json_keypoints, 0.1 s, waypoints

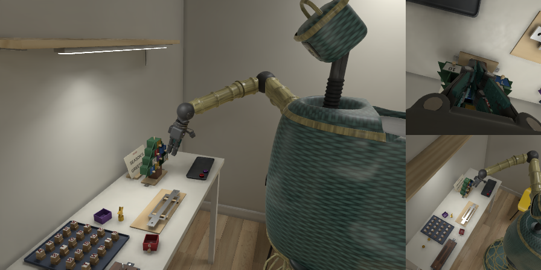R 728 -293 160, 31 3 -95, -9 100 0, 3. Base. Camera 107 846 722, 35 -87 -34, -92 -38 3
{"arm": {"points": [690.3, -296.6, 273.9, 728.8, -304.6, 159.9, 726.6, -281.7, 159.9]}, "base": [0.0, 0.0, 0.000]}

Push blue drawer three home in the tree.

{"arm": {"points": [703.0, -295.1, 273.3, 741.9, -304.3, 159.4, 739.4, -278.9, 159.3]}}
